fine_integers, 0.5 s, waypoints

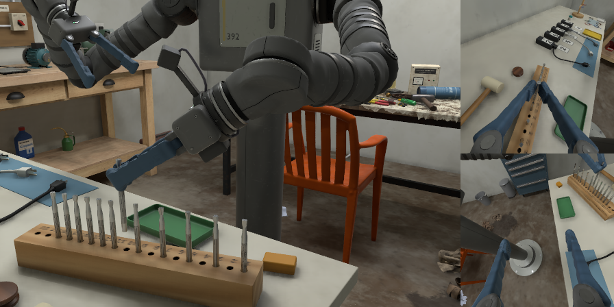R 386 -239 252, 5 75 -66, 98 -16 -12, 124. L 739 28 162, 18 -81 -56, -98 -22 0, 6. Camera 1197 368 367, -89 -35 -30, -36 93 0
38631,-23854,25168,-18831,-15144,-7323,12400,73908,2842,16199,18390,-14694,9735,643

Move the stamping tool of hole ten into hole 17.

38630,-23852,25164,-18836,-15146,-7320,12400,74143,-2406,24582,18542,-14548,9806,34
